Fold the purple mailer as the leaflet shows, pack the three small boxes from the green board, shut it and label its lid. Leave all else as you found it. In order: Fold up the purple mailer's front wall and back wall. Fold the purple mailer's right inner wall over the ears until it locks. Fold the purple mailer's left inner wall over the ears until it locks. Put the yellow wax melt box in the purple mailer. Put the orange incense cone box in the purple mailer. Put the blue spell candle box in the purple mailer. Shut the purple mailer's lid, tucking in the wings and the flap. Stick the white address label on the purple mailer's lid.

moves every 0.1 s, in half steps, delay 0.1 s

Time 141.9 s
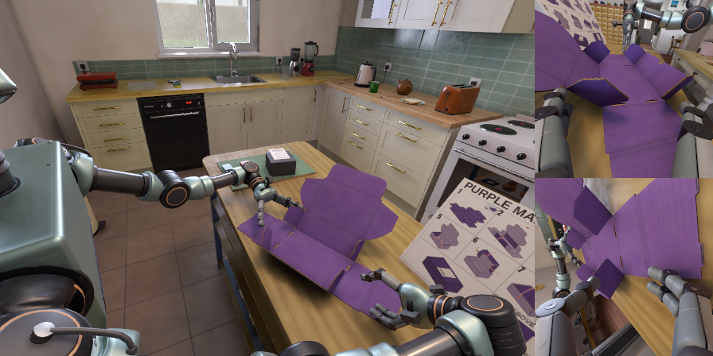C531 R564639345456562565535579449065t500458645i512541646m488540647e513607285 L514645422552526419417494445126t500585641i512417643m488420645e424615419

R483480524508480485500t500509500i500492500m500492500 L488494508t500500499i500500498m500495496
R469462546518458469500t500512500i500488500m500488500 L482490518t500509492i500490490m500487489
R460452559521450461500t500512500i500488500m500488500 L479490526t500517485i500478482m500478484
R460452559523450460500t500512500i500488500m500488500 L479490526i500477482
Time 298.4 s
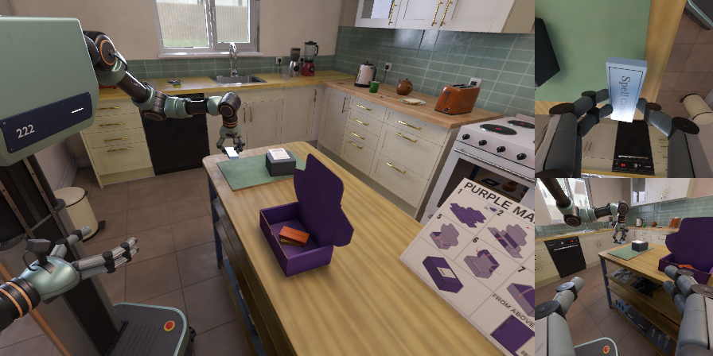C531 R414603351535514593594500465112t500435645i512564647m488564647e323565275 L464622505496594534404506473033t500525645i512473647m488478646e390577505

L555458396502576499500
L553460402501576497500
L554460399500576500500
L555460401500576500500
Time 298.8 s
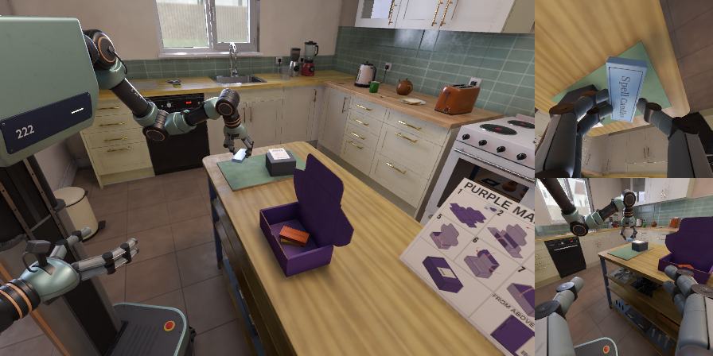C531 R414603351535514593594500465112t500435645i512564647m488564647e323565275 L476614483515594531404506528033t500525645i512473647m488478646e397590485

L556460398500576500500t500494499i500508498m500503499
L555460401500576500500
L555460401501576502500
L556460403500578500500
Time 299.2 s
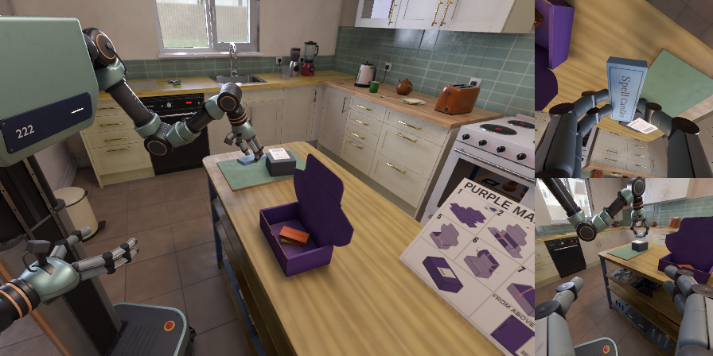C531 R414603351535514593594500465112t500435645i512564647m488564647e323565275 L488606461529594519432506573033t500526645i512474647m488478646e407594464

L556462403500576500500
L551464412499570498500
L533474440499546498500
L510490480500518500500
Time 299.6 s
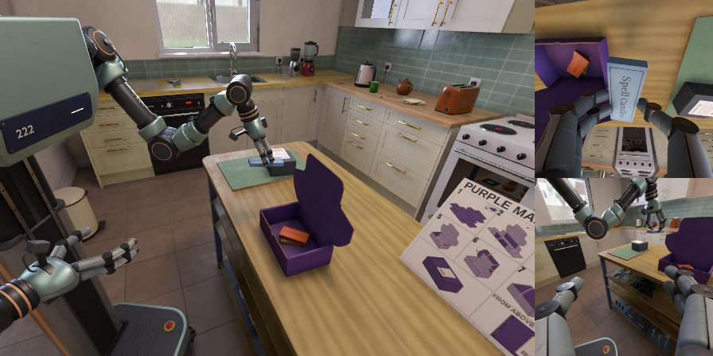C531 R414603351535514593594500465112t500435645i512564647m488564647e323565275 L501598440534594502480506598033t500526646i512474647m488478646e418591448

hold
hold
L495498504
hold
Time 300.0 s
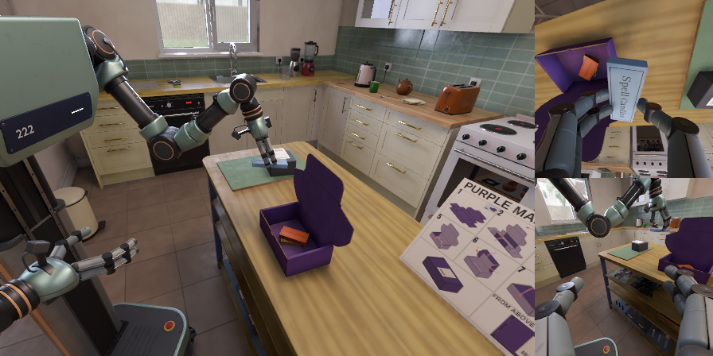C531 R414603351535514593594500465112t500435645i512564647m488564647e323565275 L502597438534594499488506599033t500526646i512474647m488478646e419590446

R498502501 L498502501
R498514501e500516500 L498514501e500516500
R498530501e501532497 L498530501e500534500
R498544501e499548503 L498544501e498546501
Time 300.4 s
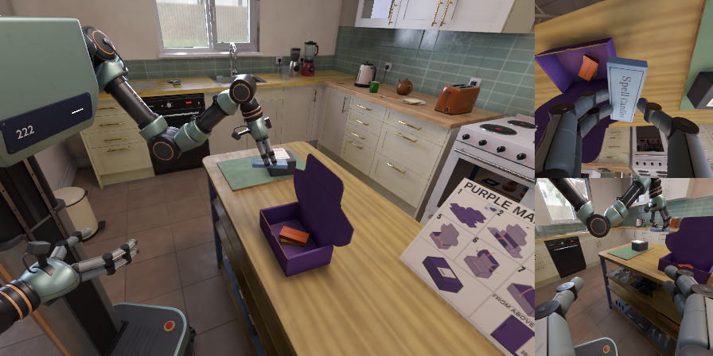C531 R414604351535514593594500465112t500435645i512564647m488564647e323566276 L502598438534594499487506599033t500526646i512474647m488478646e419591446

R498552501e496558515 L498552501e494546501
R498548501e497552512 L498548501e496544502
R497544504e498548505 L497542504e498544501
R499538503e503542496 L499536503e503542501
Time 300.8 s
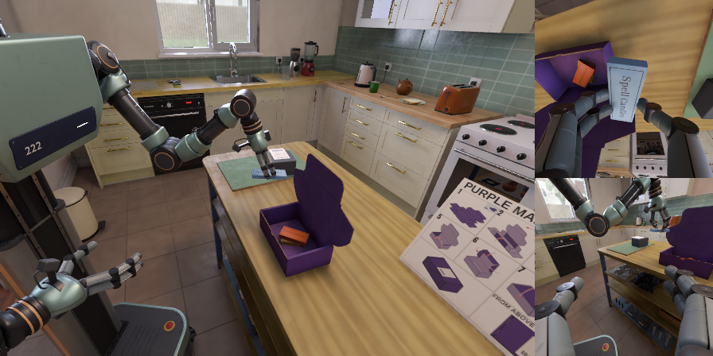C531 R414615351535514593594500465112t500435645i512564647m488564647e322577278 L502609438534594499487506599033t500526646i512474647m488478646e418600446

R498540501e501542497 L498540501e500544500
R498538501e502540495 L498538501e502542499
R498530501e506530484 L498530501e506540499
R498512501e506512484 Le506522499
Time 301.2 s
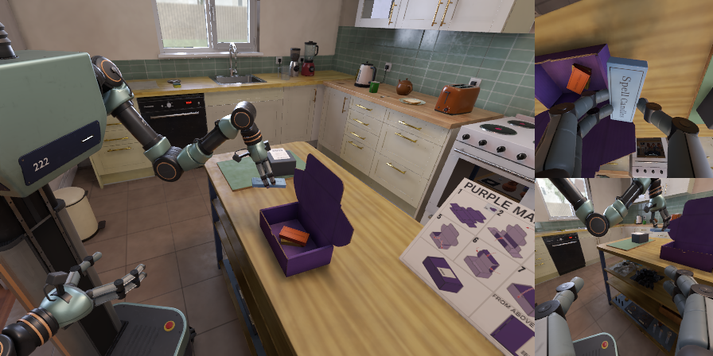C531 R414624351535514593594500465112t500435645i512564647m488564647e322586277 L502618438534594499487506599033t500526646i512474647m488478646e418609446

Re504502494 L498500501
hold
hold
hold
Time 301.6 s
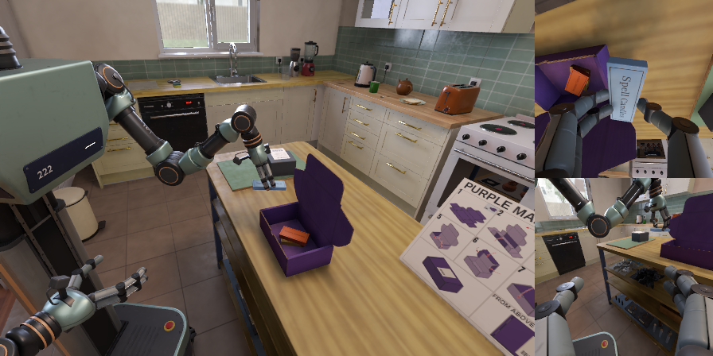C531 R414625351535514593594500465112t500435645i512564647m488564647e323587275 L502619438534594499487506599033t500526646i512474647m488478646e419612446

L522508463500530500500
L547514422500558500500
L562516402499572498500
L562516402499570498500t500492498m500504499
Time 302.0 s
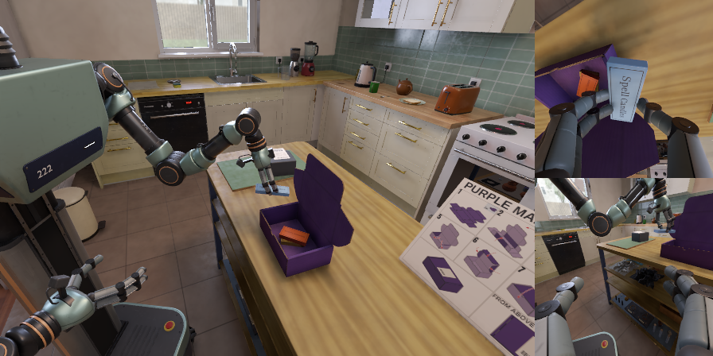C531 R414625351535514593594500465112t500435645i512564647m488564647e323587275 L507621430533594492508506600033t500526646i512474647m488478646e422610442

L560518403499572498500t500491497i500509498m500505498
L555520412499568498500t500490497i500510498m500506498
L540534439499548498500
L520552468499526498500
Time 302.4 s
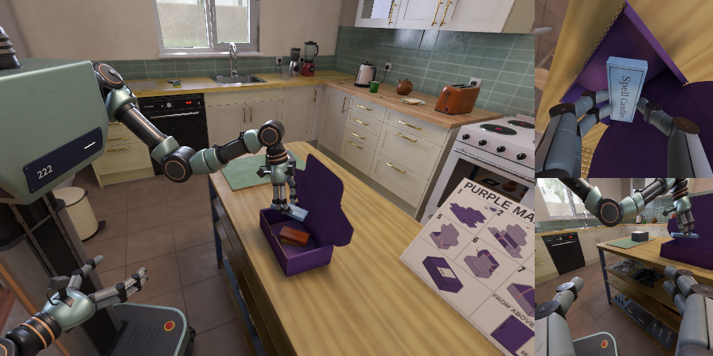C531 R414625351535514593594500465112t500435645i512564647m488564647e323587275 L520625409525594477555506583033t500525645i512474647m488478646e432600434

L506568490
L498570501
L497558504
L499538503t500494498i500508498m500504499
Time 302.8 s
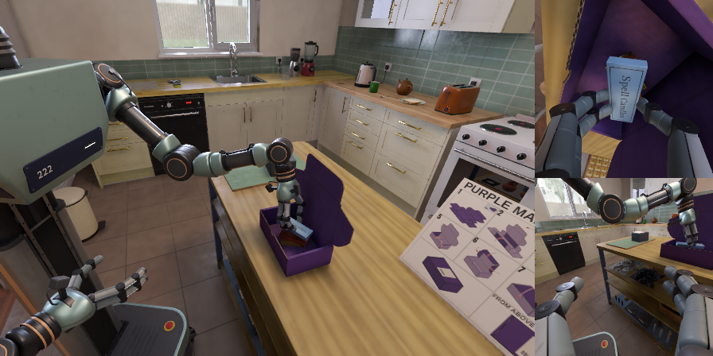C531 R414625351535514593594500465112t500435645i512564647m488564647e323587275 L523638405523594474564506576033t500525645i512474647m488478646e433599433

L499518503
hold
Lt500492498
Lt500491498i500508498m500504499
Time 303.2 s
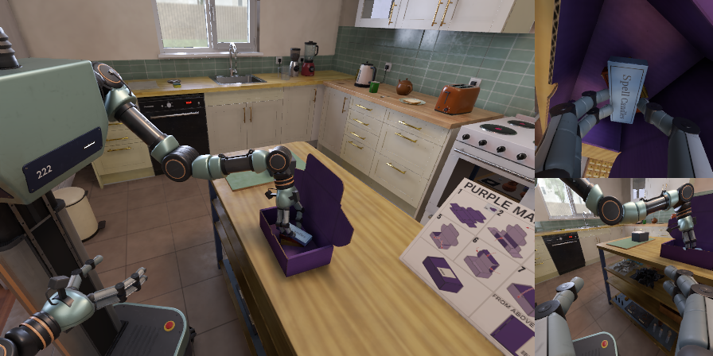C531 R414625351535514593594500465112t500435645i512564647m488564647e323587275 L523643404524593473564506576033t500526645i512474647m488478645e432600434

Lt500493498i500507498
Lt500498500i500502500m500501500
Lt500501500i500499500m500499500
Lt500502500i500498500m500498500
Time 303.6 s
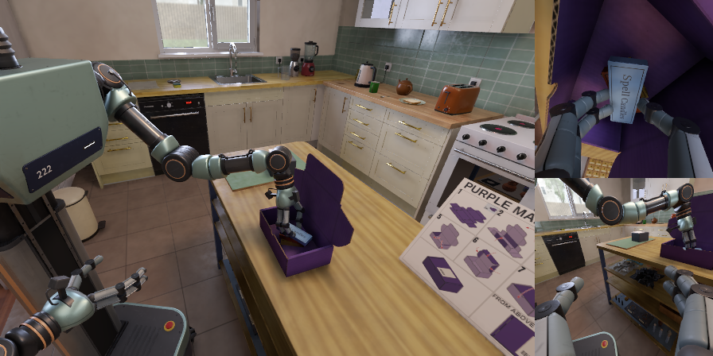C531 R414625351535514593594500465112t500435645i512564647m488564647e323587275 L523643404523593473564506576034t500527646i512474647m488478645e432600434

Lt500503500i500496500m500496501
Lt500504500i500495500m500494501
Lt500504500m500490502
Lm500489502
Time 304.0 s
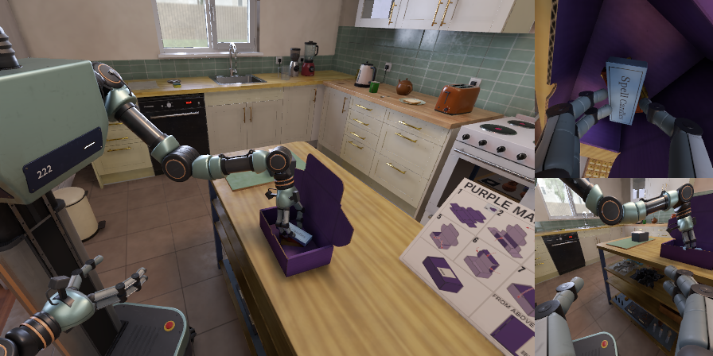C531 R414625351535514593594500465112t500435645i512564647m488564647e323587275 L523643405523593473564506576041t500531646i512469647m488475645e432600434

Lm500491502
Lt500501500m500494501
hold
hold
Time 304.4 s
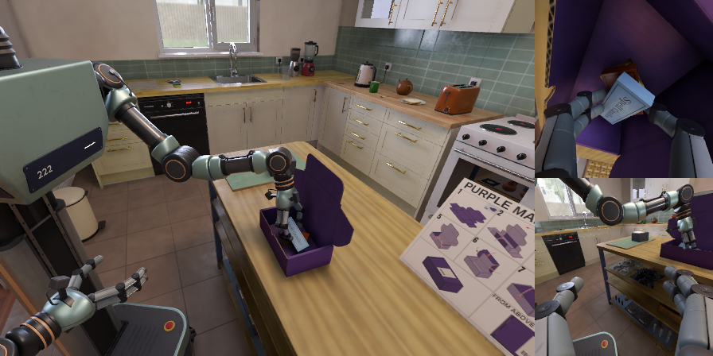C531 R414625351535514593594500465112t500435645i512564647m488564647e323587275 L523644405523594474564506577050t500533646i512468647m488464647e432600434

Lm500501500
hold
Lm500502500
Lm500503500
Lm500504500
hold
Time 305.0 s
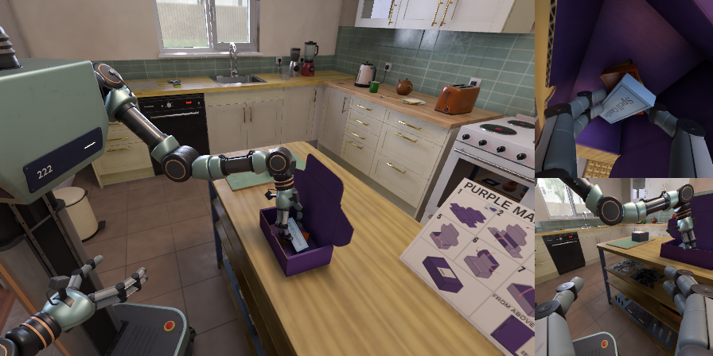C531 R414625351535514593594500465112t500435645i512564647m488564647e323587275 L523644405523594474564506577050t500533646i512468647m488465647e432600434

L499498503m500503500
Lm500503500
Lm500503499
hold
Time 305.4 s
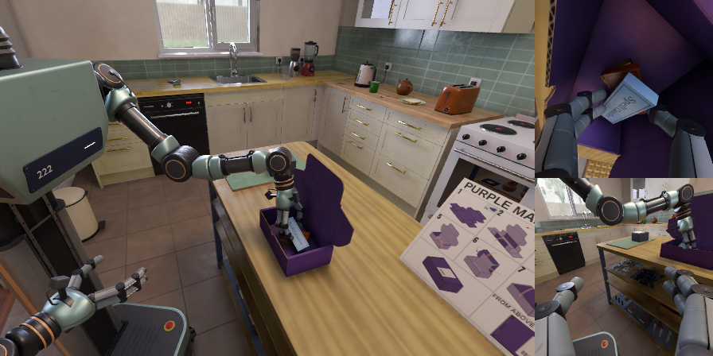C531 R414625351535514593594500465112t500435645i512564647m488564647e323587275 L523644405523594474564506577048t500533646i512468647m488468647e432600434

L497498504
hold
L499476503m500499500
L499442503
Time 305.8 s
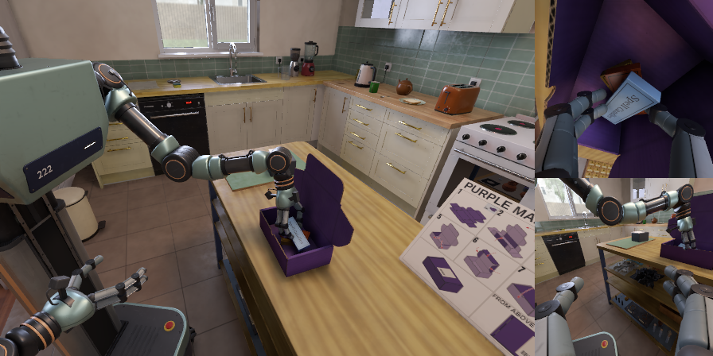C531 R414625351535514593594500465112t500435645i512564647m488564647e323587275 L523644405523594474564506577047t500533646i512468647m488470646e432601434

L498416501
L497412499
L498430501m500499500
L499468503
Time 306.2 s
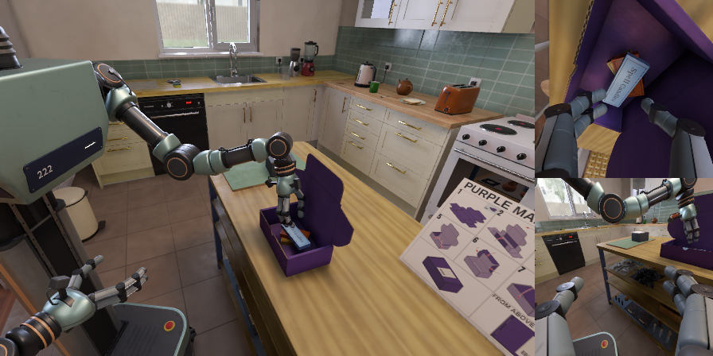C531 R414625351535514593594500465112t500435645i512564647m488564647e323587275 L523629405523594474564505577047t500533646i512468647m488469646e434598433

L499492503
hold
Rt500501500i500499500m500499500 Lt500499500i500502499
Rt500509500i500491500m500491500 L493482503493490512500t500491500i500510500m500509501
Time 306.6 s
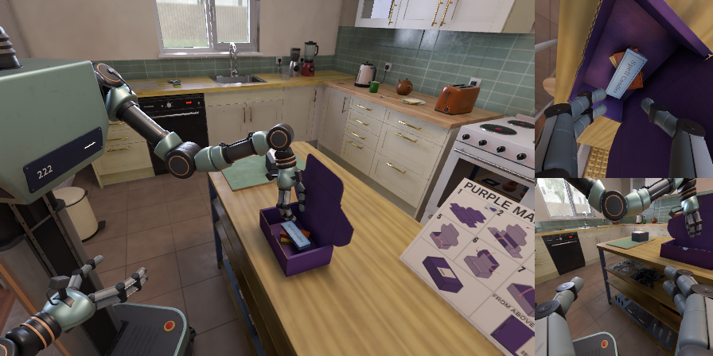C531 R414625351535514593594500465112t500435645i512564647m488564647e323587275 L523625405523594474564506577048t500533646i512468647m488468646e435596433

Rt500512500i500488500m500488500 L487456506482472531500t500488500i500512500m500511501
Rt500510500i500488500m500488500 L485436511474460543500t500498500i500501500m500501500
Rt500507500i500488500m500488500 L484432512472456549500t500489497i500509498m500509498
Rt500505500i500488500m500488500 L482432513472456549500t500497500i500503500m500504500
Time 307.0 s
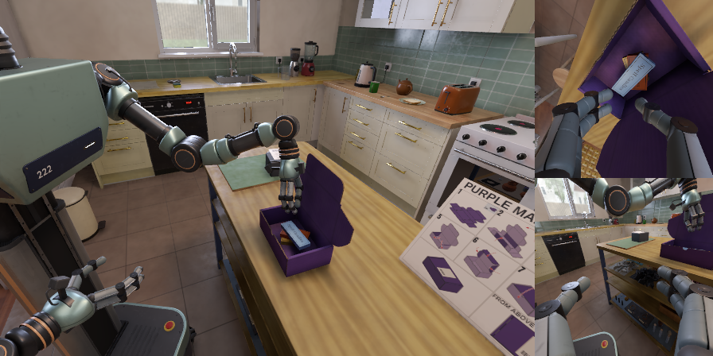C531 R414625351535514593594500465091t500445645i512553647m488553647e323587275 L521618405511594466548525584031t500524646i512477647m488476647e441591436

Rt500505500i500488500m500488500 L481432511472456549500t500488496i500510497m500511497
Rt500507500i500488500m500488500 L481436511469456546500t500478491i500518494m500518494
Rt500508500i500488500m500488500 L481438511467454542500t500503502i500499501m500499501
Rt500509500i500488500m500488500 L481438511467454542500t500510504
